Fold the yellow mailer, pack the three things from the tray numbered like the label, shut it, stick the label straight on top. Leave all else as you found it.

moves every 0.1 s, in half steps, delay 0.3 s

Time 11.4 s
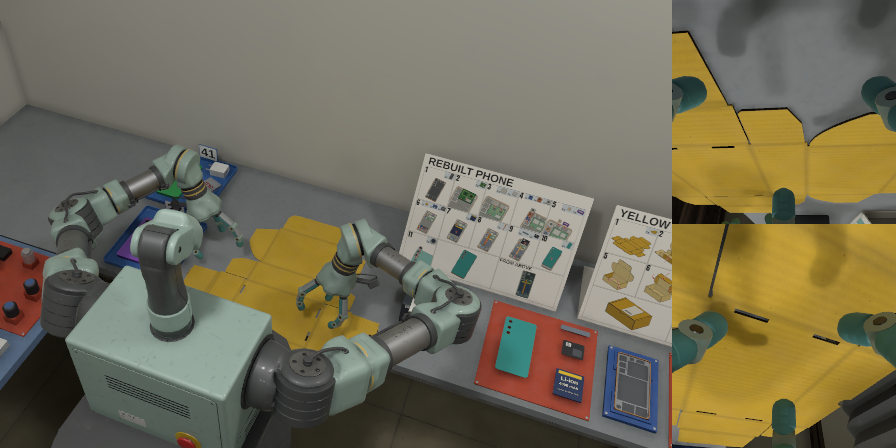C544 R510823506469595494460481410076t500452647i539523647m461523647e572759454 L446822560538591482492522597107t500562647i553469647m447469647e374772520

R433506498503510528500t500504500i495497500m505497500 L525484586484452467500t500502500i502499500m498499500
R431506498503510528500t500510498i487493497m513493497 L525484586484452467500
R431508498503510528500t500505500i497498500m503498500 L523484580486454467500
R431508498503512528500t500500501i500500501 L517488556491466476500
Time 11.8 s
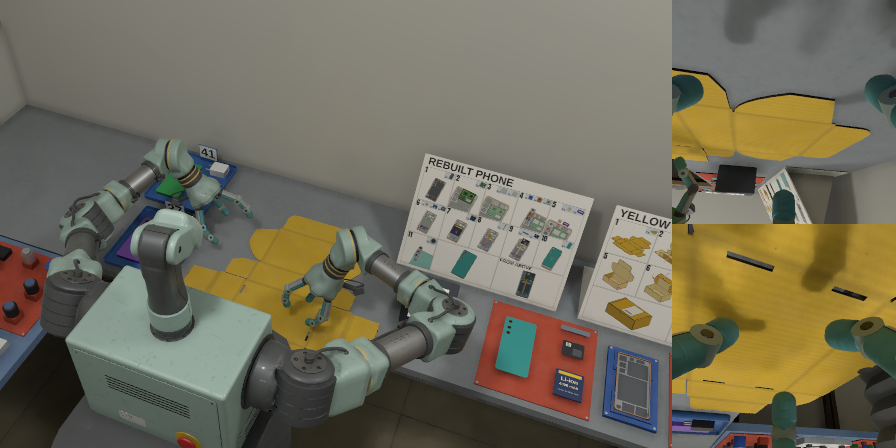C544 R499823507454589498458476413062t500459646i533519646m467519646e571766453 L451819575559580488471535589111t500564647i555468647m445468647e379775521

R432508496501512527500t500503500i497498500m503498500
R432506496501510527500t500502500i500500501m500500501
R435506497501510527500t500504499i496498499m504498499
R455504497t500509498i490494497m510494497
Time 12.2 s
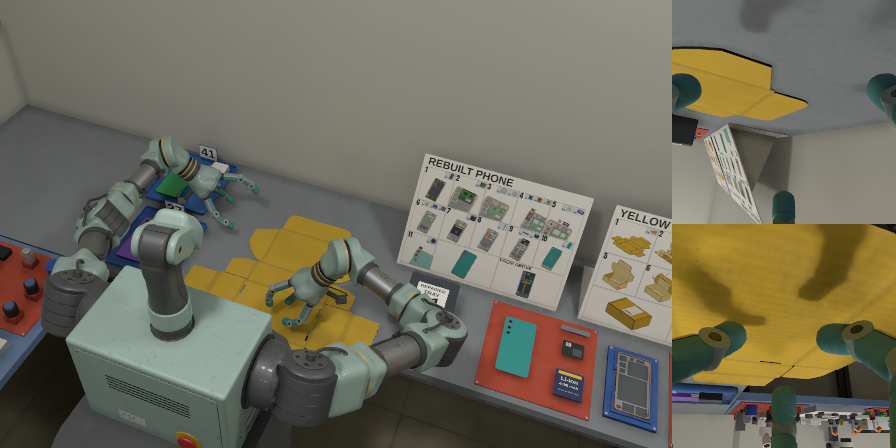C544 R488825507442581502457471415050t500464646i528516646m472516646e568775452 L454817588573568497459548578114t500565647i556467647m444467647e387775522

R477502498502504510500t500501500i499500500m501500500
Ri505503502m495503502
R499498497i507504502
Rt500499501m496502501
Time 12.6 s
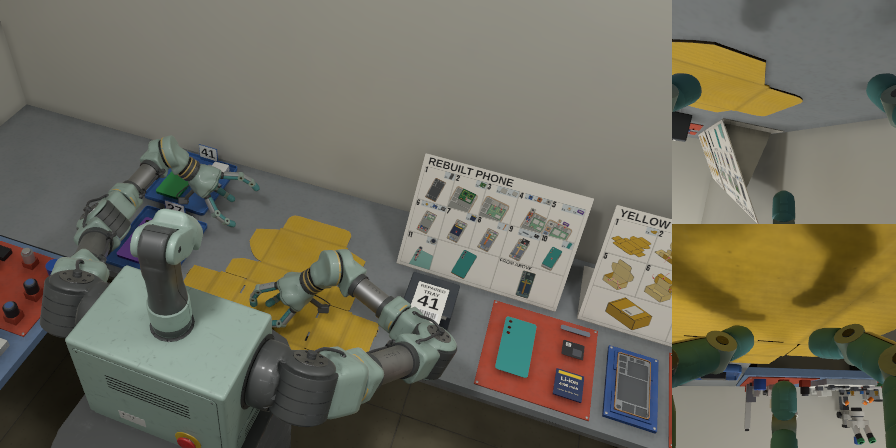C544 R477826507430572506457465417035t500472645i521512644m479512644e564784450 L455817589574567499457548577114t500565647i556467647m444467647e388776522

hold
hold
L500496496
R500496496 L499496493
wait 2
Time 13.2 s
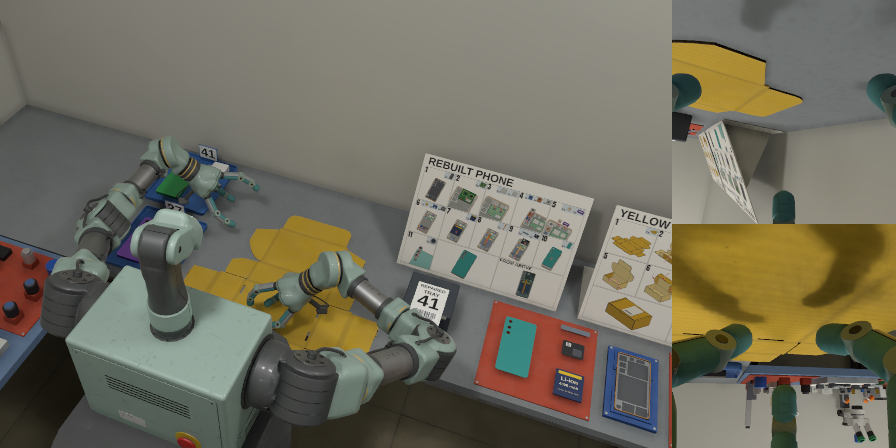C544 R476826507430571506457465417047t500468646i527516647m473516647e563785450 L455817589574567499457548577114t500565647i556467647m444467647e388776522

hold
R501496498
hold
R501504498 L501496498
R501520498 L503496499
R499530497
R499530497 L503496499
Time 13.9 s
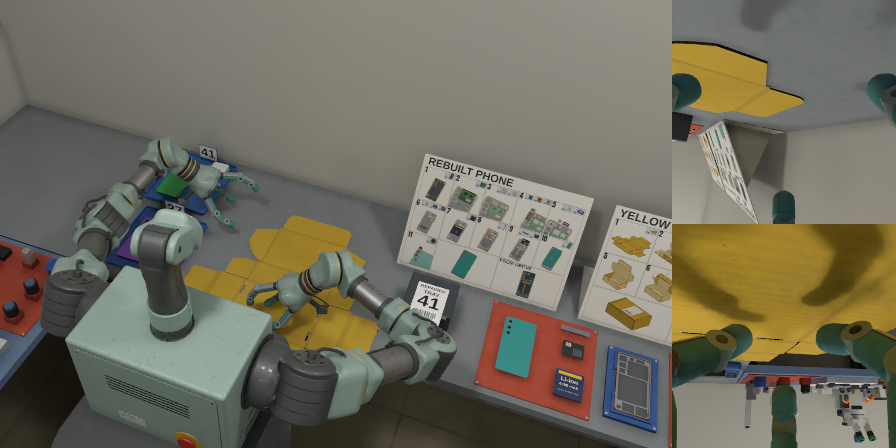C544 R476826507430571506457465417047t500468647i527516647m473516647e564785450 L455817588574567499457548577114t500565647i556467647m444467647e387776522

R500520496507500499500
R500510491518500493500t500499500
R498508486529500489500
R496506485534500487500t500497501i503499501
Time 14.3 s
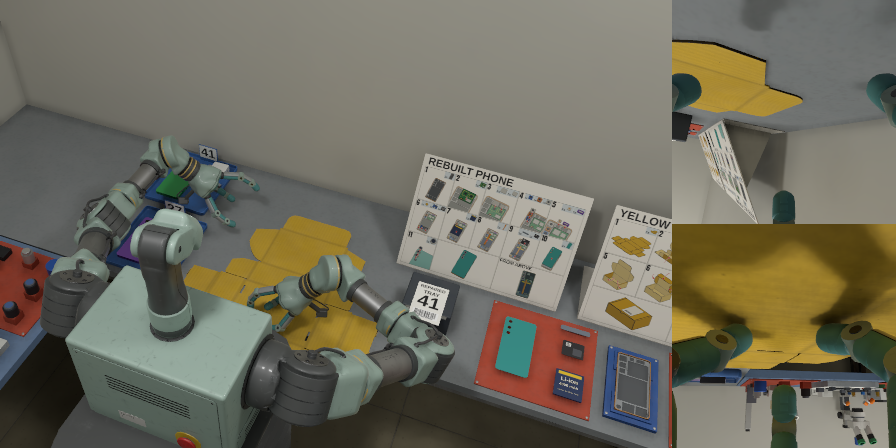C544 R476829507430571506457465417047t500469646i527516647m473516647e563786449 L455817589574567499457548577114t500565647i556467647m444467647e388776522

R495506487537502486500t500497501i505499502
R495506487537502486500i507499502
R494506489539502487500t500497501i508498502
R496508489539500487500i509499503
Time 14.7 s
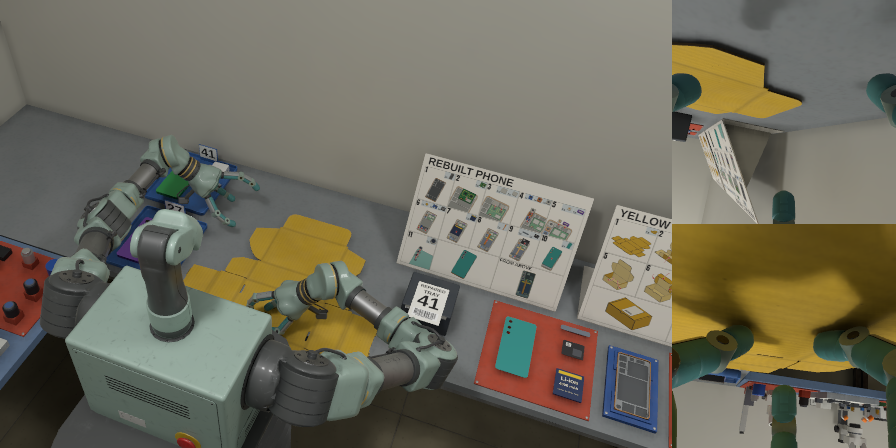C544 R476830506433573516456479413044t500469646i523517645m473516647e564787446 L455817589574567499458548577114t500565647i556467647m444467647e388775522

R496508489539500487500t500497501i510499503
R496510489539500487500i511499503
R497508492532500488500i512499503 L517498490
Rt500496501i513499503 L547500479
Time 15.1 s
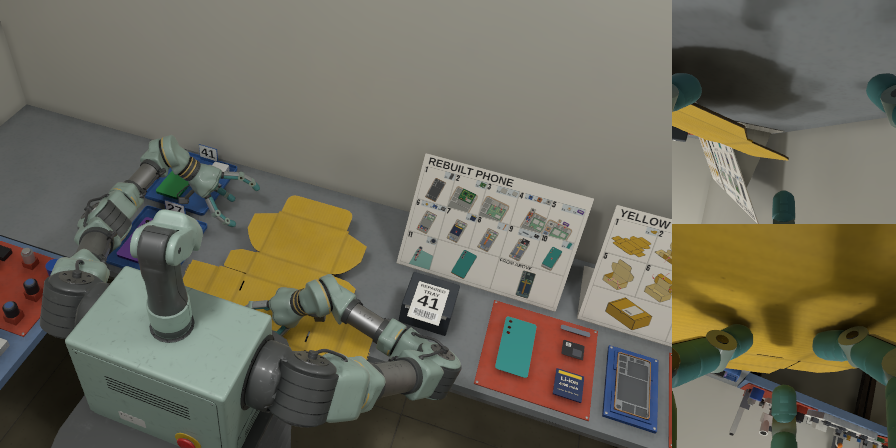C544 R476830505439573532454502411045t500469646i523516645m473516647e566790441 L455817589574567499457548577114t500565647i556467647m444467647e388775522

L577502469
R501506503503500499500i514499503 L593504463e543528493
L599502461e550528492
Ri515500503 L599502461
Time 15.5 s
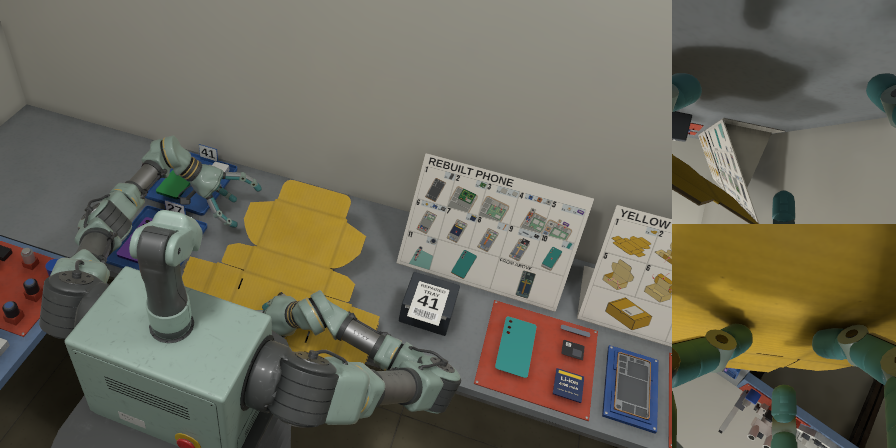C544 R475830503444569546456521413045t500468646i524515646m473516647e566793437 L457817588574567499457548577114t500565647i556467647m444467647e389776522

R502506505495502502500 L580500468
R503506508480502506500i516500503 L550500481
R506506511466502511500i517500503
R507508514459500513500 Li501500499
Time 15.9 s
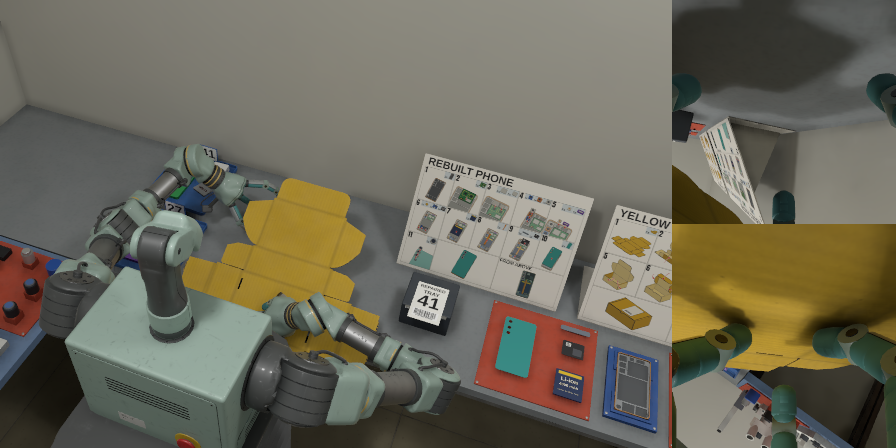C544 R475830503444569546456522413046t500468646i524515646m473516647e565794437 L473817582574567499457548577114t500565647i556467647m444467647e396781521

R507510514459500514500t500496502i517500503
R506514511457500514500t500495502
R506516511456500515500i516499502
R505520509454500515500t500492503i515499501 Li500499500
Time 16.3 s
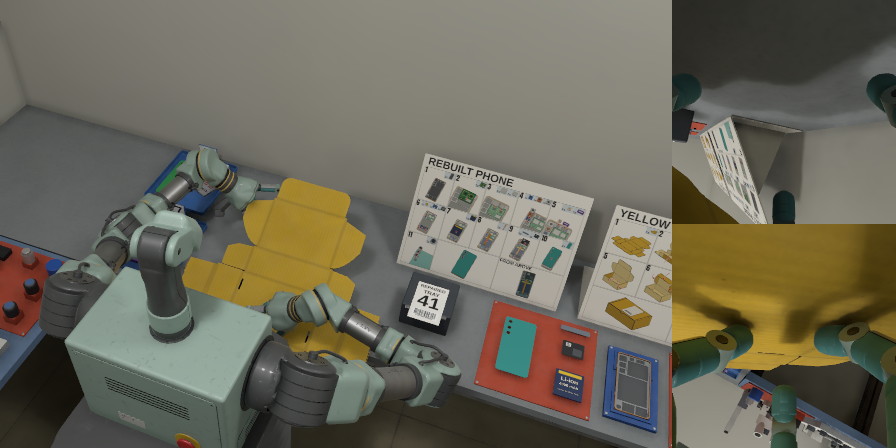C544 R475830504441572537455508411046t500469646i526516647m473516647e566791440 L479818579574567499458548577114t500565647i556468647m444467647e399782520

R501524507454500515500t500491503 L501494487496504505500
R493530506452500514500t500489504 L505486465490510509500
R486530502459506514500t500488504i512497500 L507482444484516512500m499500499
R482528501468520512500t500486504i511496500 L507484431480520515500
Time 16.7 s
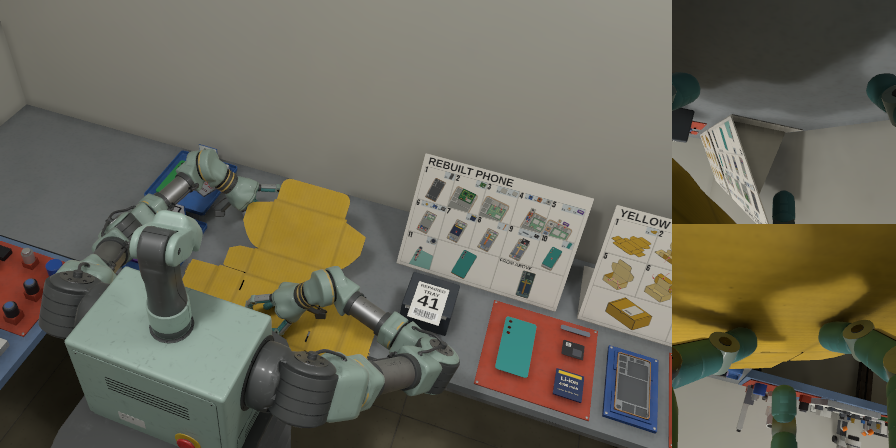C544 R476829506434572520455484412046t500472645i530517648m473516647e565788445 L480818579574567499458548577114t500565647i557468646m444467647e399782520

R479526497478532510500t500484505i509496501 L503490425482520516500
R477524496483540508500t500483505i508496501 L501494424484520517500
R477524498486544507500t500482505i507496502 L503496425493520516500
R478524501491544505500t500481505i506496502 L509500425501522518500i500498500
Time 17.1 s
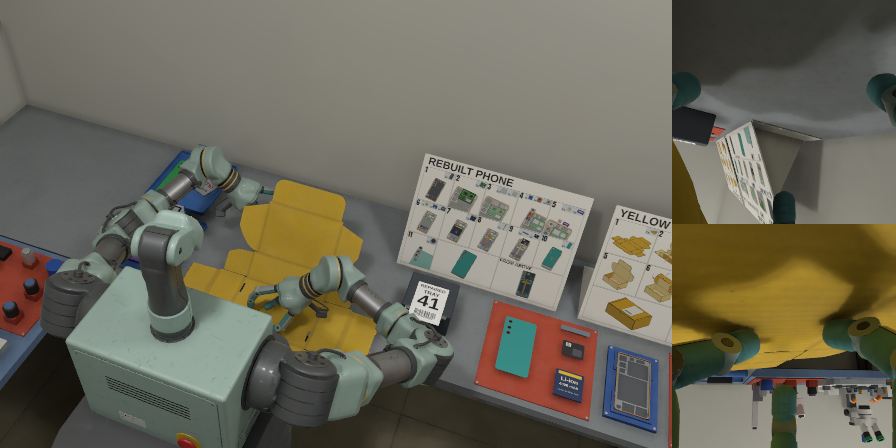C544 R476830508429570508454462420047t500474644i532518647m473516647e562787449 L481816572570570488461551576114t500565647i557468647m444468647e399780521

R478524501494546504500t500481505i506496502 L517504429508524517500
R479524502497544503500t500479505i505497502 L525510430511522516500i500498500
R480524504497546503500t500478505i505497502e478542475 L528510433513518515500
R482526507497546503500i504498501 L528504433516508514500i501497499
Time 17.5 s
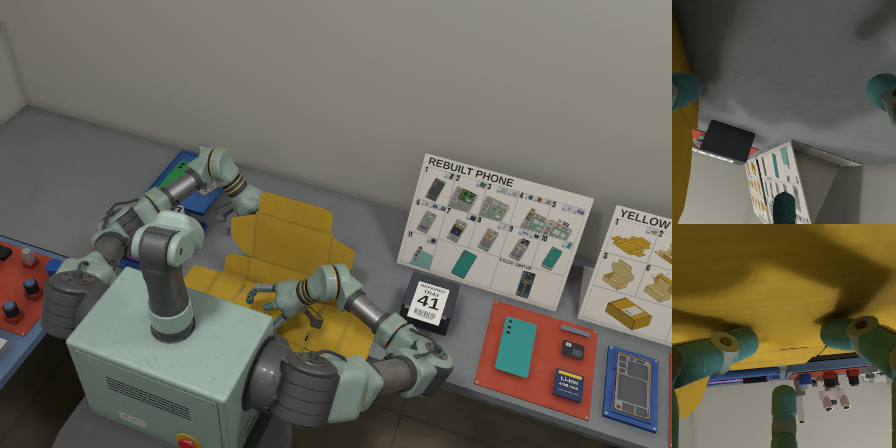C544 R475830509430568521438455436047t500473645i532516647m472516647e562792445 L482816559561576476466552578114t500565647i556468647m443467646e398779522

R482524507497546501500t500477504 L520502435520500513500i502497499
R483524510497546501500i504499501 L513504436521496512500i502496499
R485524509495538502500t500476504i503499501 L502514437518496508500i503496499e487528485
R490524509495524502500i503500501 L495522443513496506500e482534481
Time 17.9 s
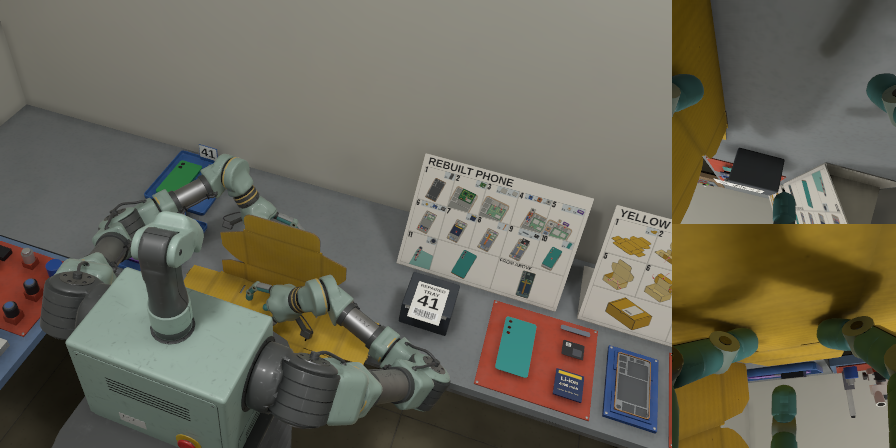C544 R473829510437568538423455454046t500473645i530515647m472516647e560797440 L486817548551583476470543585113t500565647i555468647m443467646e399779521

Ri502500501 L489526456507498503500
Rt500476505i502501501 L493520473504498502500i506495499
Ri501501501 L498508499498500499500
Rm497500500 L503492532491500496500i513491499
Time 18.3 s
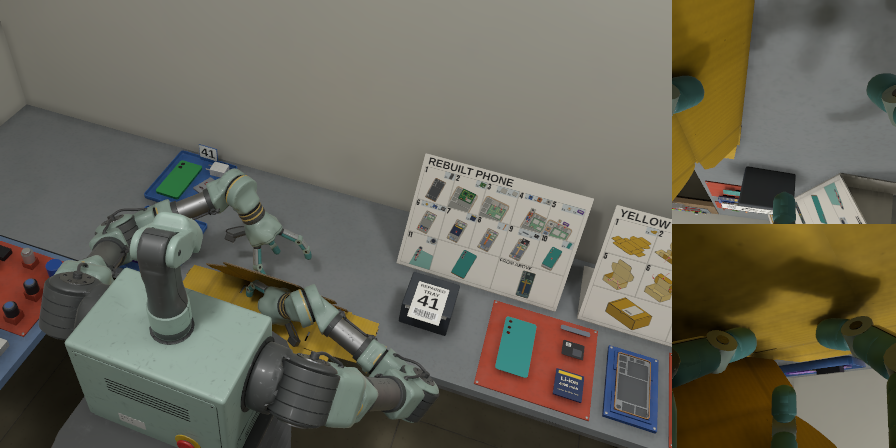C544 R472829512447568551415455472046t500472645i530514647m473516647e556803438 L487819538546588487467531589112t500565647i553469647m443467646e397783519

Rm496500500 L499482565483500490500i515490498
Rt500475505i501501500m497500500 L488482586476500485500i515491498
Rm499500500 L472486597476494480500i511495497
R495524502i500501500 L461490597479486479500
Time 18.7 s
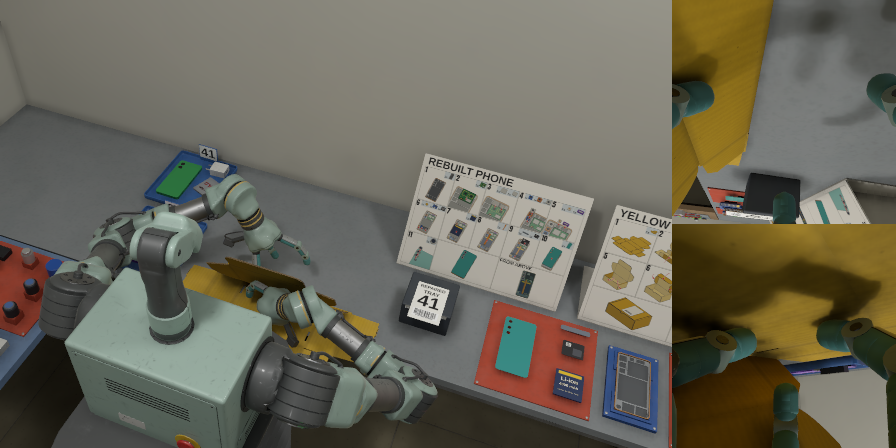C544 R472830512448568553415455473045t500472644i529515647m474516646e555804437 L487820536545588486467531589110t500565647i550470647m443467646e396784519

R495524502497500503500m501500500 L456490594483480479500i504500499
Rt500474505i498500499 L454492593485476480500i500501500
Rt500474506 L457496592494476480500i498502501
L465502594506474481500i496503501
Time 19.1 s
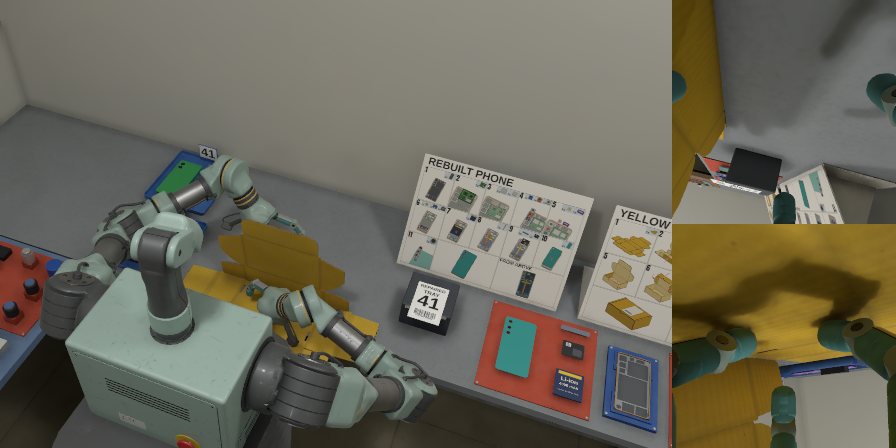C544 R472830512448568552415455473047t500472644i530516647m472516646e555803438 L484817551554581476468546583120t500565647i563462645m443467646e398780521

Rt500473506 L469506594517474481500i495503501
L474510593523474482500i495503501
L476508577522478486500
Rt500473505 L485506548
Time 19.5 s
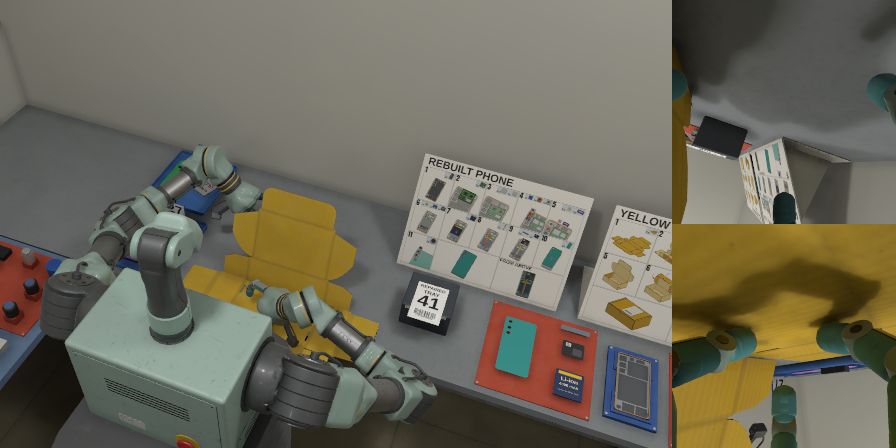C544 R472829512448567553415455474045t500472645i528516646m472516646e555804437 L478816566566573480463554576119t500565647i562464646m443467646e397778522

L493502521
hold
hold
Rt500472505
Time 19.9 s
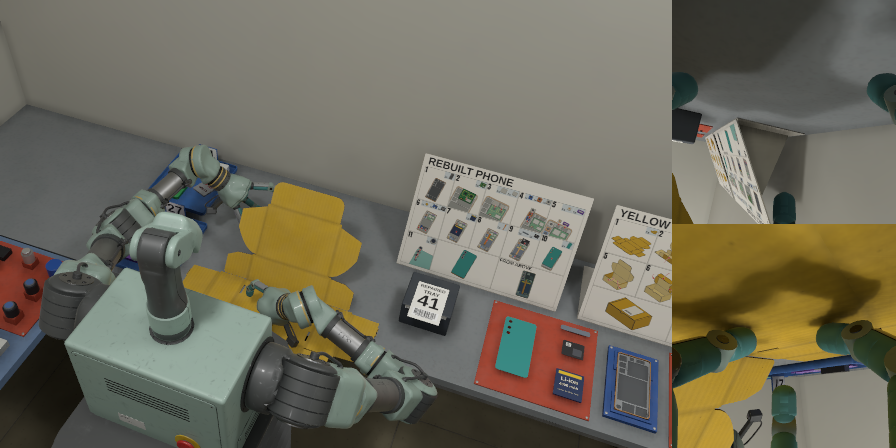C544 R472829512448568553415455474046t500472645i528516646m472516646e555804437 L474817580573568497458549577116t500565647i558467647m443467646e396780521

hold
hold
L498502504
L498502505
Rt500472504
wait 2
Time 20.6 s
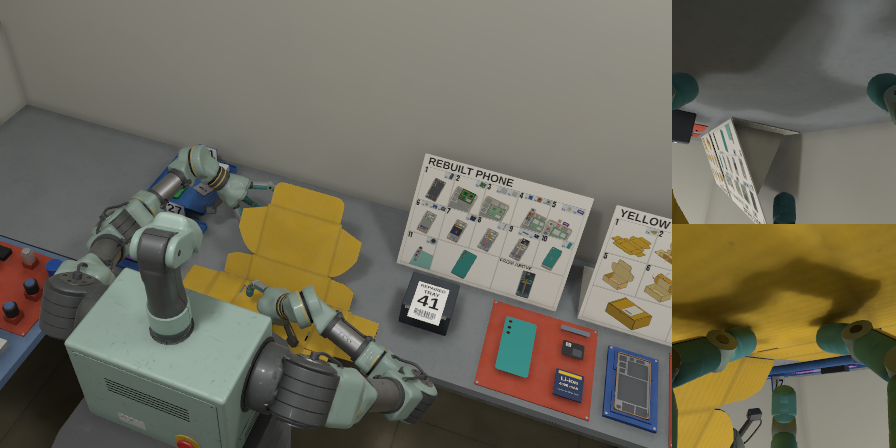C544 R472829512448568553415455474046t500472645i528516646m472516646e555804437 L474817581573568498458548577115t500565647i558467647m443467646e396780521

hold
R497508503497490501500t500486504 L448480494502502495500t500501499i499501500m502501500
R498492504498480499500t500498502i494497499m505497499 L396462488505502489500t500497500i494503501m507504501
R504480506499472497500t500508499i485492495m515491495 L351450480507504484500t500499500i498501500m501500500e363520467
R510472507502468496500t500512497i482490493m518490493 L350448464506504483500t500497501i495503501m505502501
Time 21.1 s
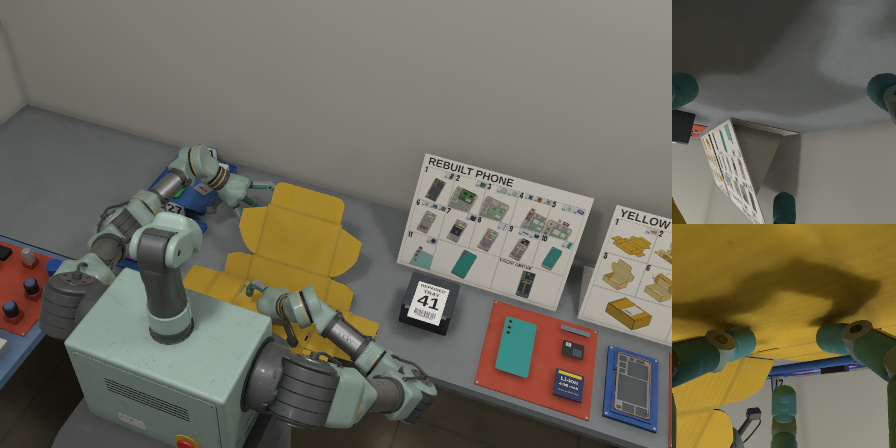C544 R472829512448568553415455474046t500471645i528516646m472516646e555804437 L474818581573568498458548577115t500565647i558467647m443467646e396780521

R524474506504468495500t500520492i478487488m522487488 L367454434506506483500t500499500i501500500m498499500
R537484506504468495500t500516494i484490492m516491492 L388464404507506484500i500500499m499499500
R549496509504470495500t500493505i511506507m489506507e535452509 L413482367507506484500i501499499
R552500512504470495500t500493505i505504506m495504506 L429494339507504484500m501500500
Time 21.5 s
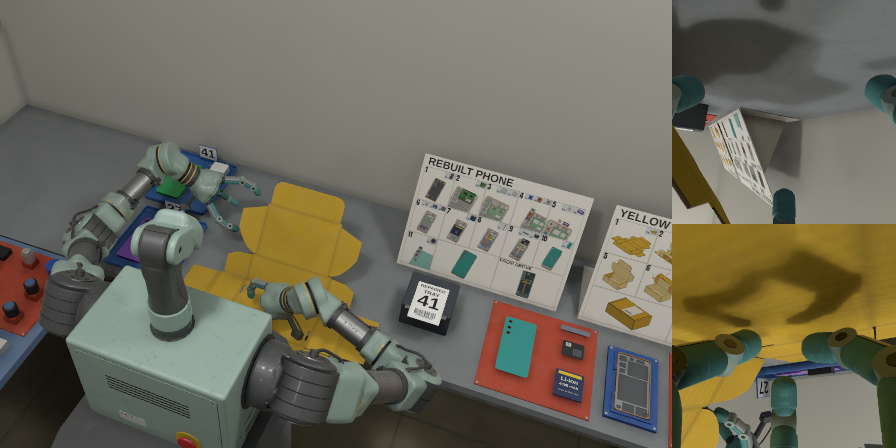C544 R472828513443569545418457463023t500478644i515509642m485509642e558799441 L455811579578562499462549579109t500564647i554469647m447469647e377783517

R553504513504470495500t500493505i508506507m492506507 L442502321506504483500t500499500m500501500e379546363
R551502514504470495500t500502500i499500501m501500501 L446502316506506483500i499501500e390536354
R550502511504472495500t500510497i489494496m511494496 L450504318506506483500t500495500i494504500m505503500e402524351
R548502510504472495500t500502500i501500500m499500500 L452504323507506484500t500498500i498501500m501501500e415514348
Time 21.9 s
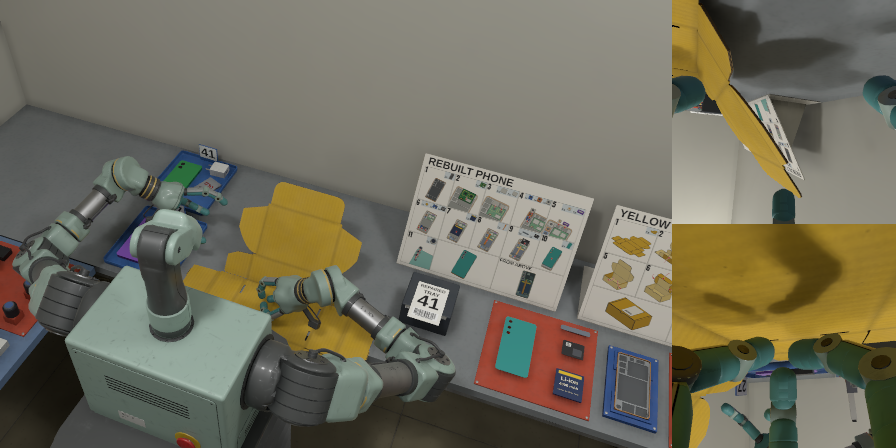C544 R479826514438570536425460448015t500482645i513507643m487507643e564791442 L438807560583555500469548582109t500563647i554469646m446469647e353789501

R534512507503480497500t500505498i496498498m503498498 L453506326507506485500t500497500i496503500m504502500e434518339
R520522505t500496502i505503503m495503503 L454508328507506485500t500501500i501499500m500499500e450518328
R502530501t500497502 L462524341505506485500
R496528500i504502503 L475544360506506483500t500500499i501499500m499500500
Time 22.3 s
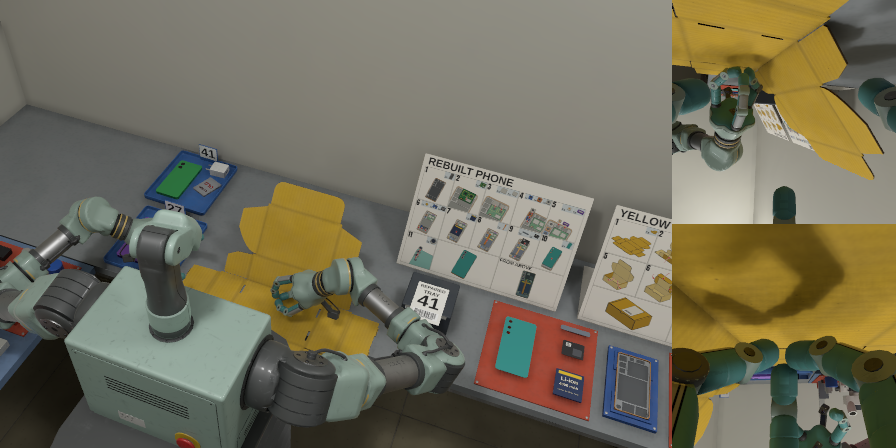C544 R487827516435571527433463435005t500488644i509505643m492505643e567785444 L429808530588547500475548584102t500559647i551471646m449471647e335793475

R491524500 L496574391506504483500t500499500
R491524500 L515596423506504483500i499501500m500501500
R489524500t500496502 L529616450507504485500t500499500
L539628467507506485500m501500500
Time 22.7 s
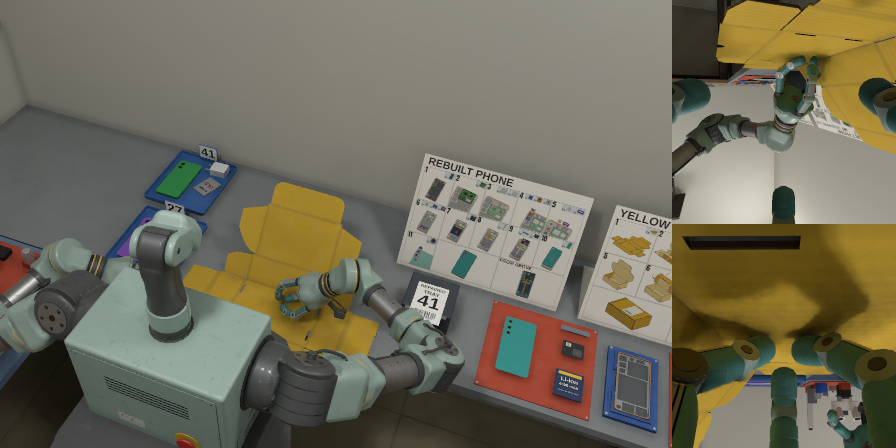C544 R489831517434571525437464431013t500486646i513507646m487507646e567786444 L422811503592539499482546587102t500560647i551470646m449470647e328796447

Rt500493504i505498502 L545630474506504487500
Rt500491505i506498502 L548626476504504491500
Rt500489506i507498502 L552616477e568556489
Rt500487506i508498502 L554610478
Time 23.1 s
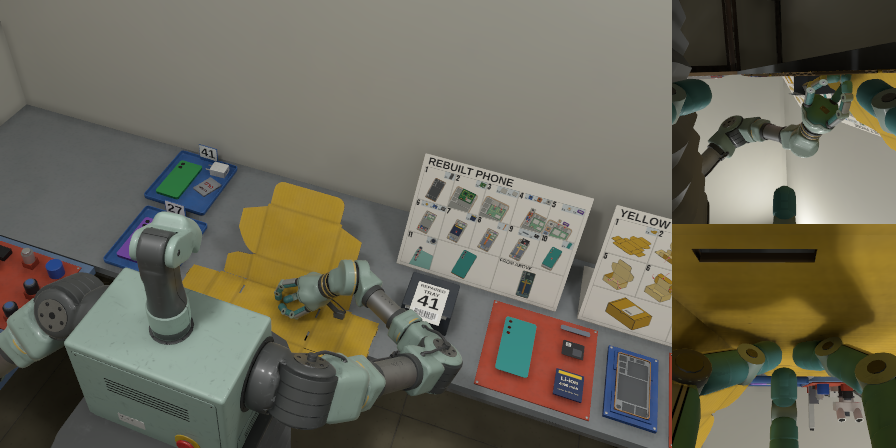C544 R489832518434570526436465431010t500490644i510510645m487508646e566787444 L425826493595531498487544589101t500559647i551471646m449471647e335804433

Rt500486506i509497502 L557590490
Rt500485507i509497503 L561566505
Rt500484507i510497503 L556526521
Rt500483507i511497503 L548490530
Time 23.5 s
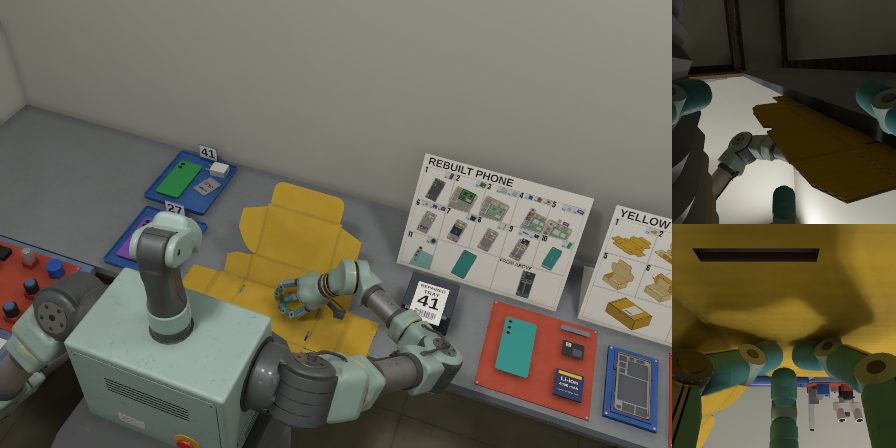C544 R489832518434570526436465431010t500490644i510509645m487508646e566786445 L434849489597525497492543590100t500558646i550471646m449471647e346813431

Rt500482507i511498503 L527458519484500506500
Rt500481508i512498504 L508440501464498512500
Rt500480508i513498504 L496434485446498518500
Rt500479508 L492434479437498522500m498500499
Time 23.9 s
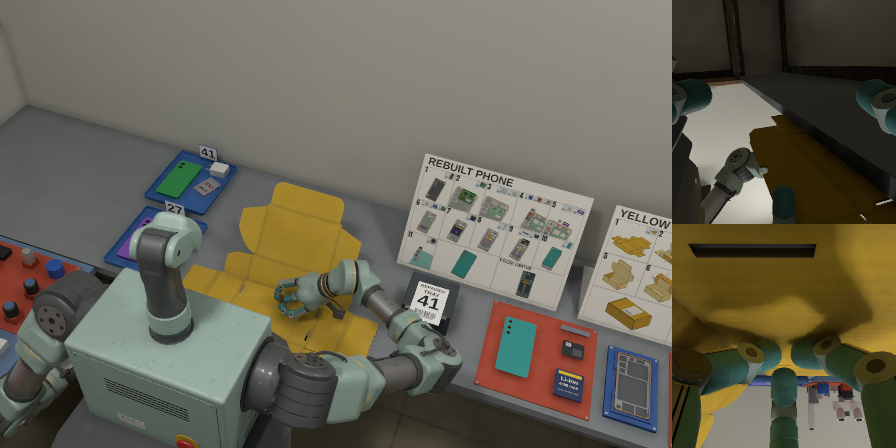C544 R489832518434570526436465431010t500489644i510508645m487508646e566787445 L443857490597526497492543590100t500558646i550471646m449471647e354819435

Rt500478507i514499504 L493438482437498524500m495499499e468480536
Rt500478507 L495438487436496526500m493498499
Rt500477507i515500504 L498440495438494527500
L500440500437494529500m492496499
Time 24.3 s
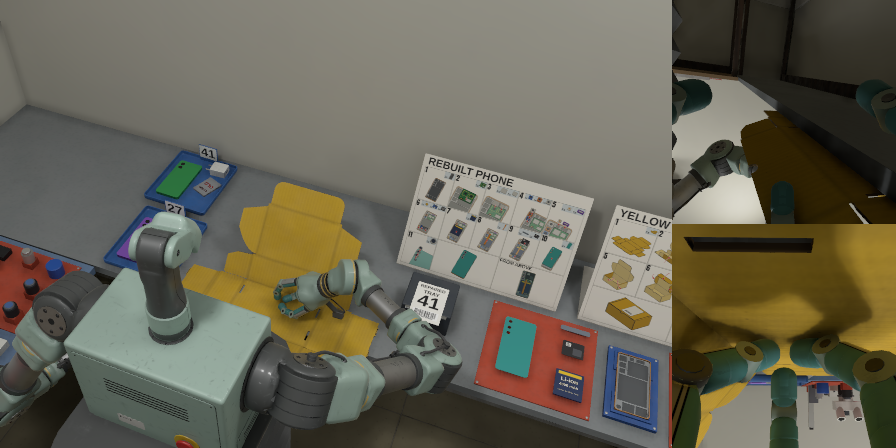C544 R488831518434570526437465431011t500488645i511507645m487508646e566786445 L445848490595531492487559580097t500558646i550471646m454472647e349816439

Rt500477507i516501505 L506442507439494530500m492495499
Rt500477507 L510442511440492530500m491494498
Ri516502505 L522446525454490534500
Ri517503505 L532452541471490540500m493495498
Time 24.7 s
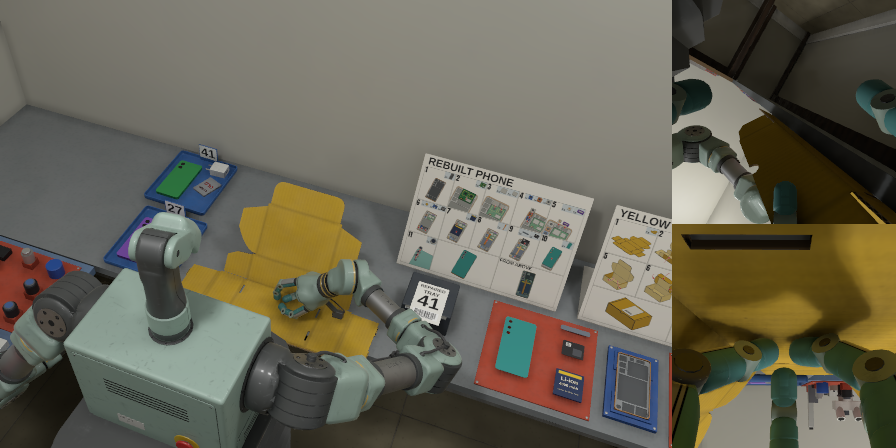C544 R488831518434570526437465431011t500487645i511506645m487508646e566787445 L444839487590540481475581553097t500558646i550471646m453474647e346813447

Rt500477507 L539466555486492546500m494496499
Ri518504505 L541478560489494550500
L538488552482492551500
L533492543475490552500
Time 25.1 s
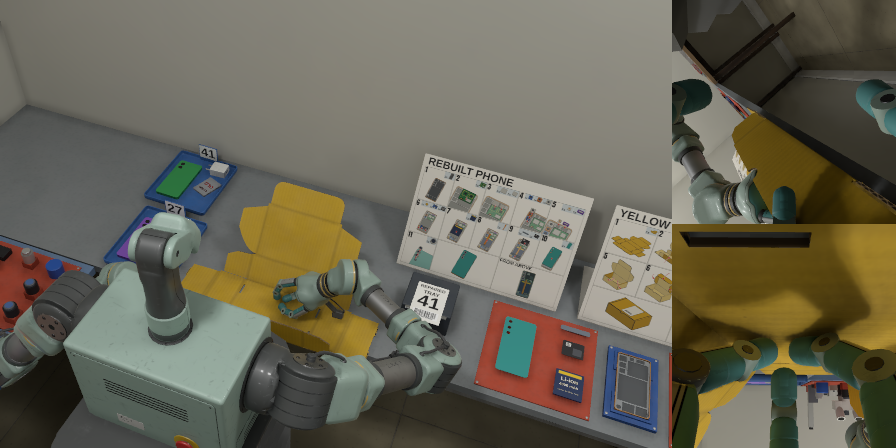C544 R488831518433570526437465431012t500487645i512506645m487508646e566787445 L446830489583548471457587524101t500558646i550471646m449471646e348812461

Ri519505506 L523494528475490541500m495500500
Rt500476507 L512496516m495500500
Ri520506506 L499502502502500501500m493501500
L488506488517506477500m491501500
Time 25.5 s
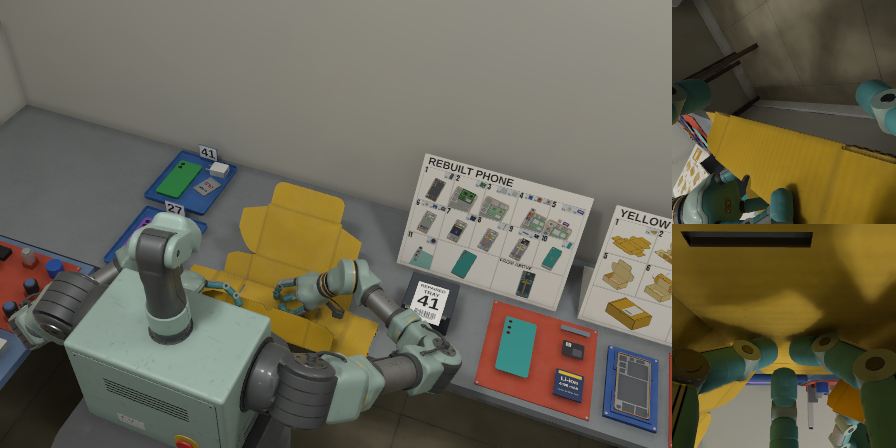C544 R488831518433570525437465431012t500487645i512506645m487508646e566787445 L452827498565569468431571512102t500558646i550471646m449468646e358809482

Rt500476506i520507506 L477508472523508462500e450524410
Ri521507506 L468508459523508453500m492502500e440526385
Ri521508506 L462516448518508451500e440522370
Ri521508506 L456528441514510449500m496503500e442516365
